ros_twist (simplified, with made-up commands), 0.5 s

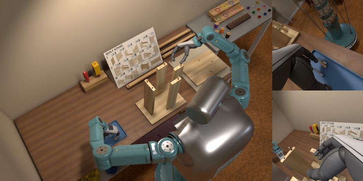R 434 -135 1253, -36 73 -58, 93 25 -27, 38, tips 15 20 124, 21 74 125, 4 73 125. L 405 383 873, 6 20 -98, 31 93 21, 48, tips 15 -3 124, 15 -90 125, 6 -43 74. Base. Camera -164 540 2397, 43 -27 -86, -57 -82 -2

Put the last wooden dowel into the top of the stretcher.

right_twist: {linear: {x: 0.000, y: 0.000, z: 0.000}, angular: {x: 0.00, y: 0.00, z: 0.00}}
right_gripper: {position: 0.038}
right_thumb: {thumb_x: 0.000, thumb_y: 0.000, thumb_z: 0.000}
right_index: {index_x: 0.000, index_y: 0.000, index_z: 0.000}
right_middle: {middle_x: 0.000, middle_y: 0.000, middle_z: 0.000}
left_twist: {linear: {x: 0.000, y: -0.003, z: -0.034}, angular: {x: 0.00, y: 0.00, z: 0.00}}
left_gripper: {position: 0.048}
left_thumb: {thumb_x: 0.000, thumb_y: 0.000, thumb_z: 0.000}
left_index: {index_x: 0.000, index_y: 0.000, index_z: 0.000}
left_middle: {middle_x: 0.000, middle_y: 0.000, middle_z: 0.000}
cmd_vel: {linear: {x: 0.000, y: 0.000}, angular: {z: 0.000}}
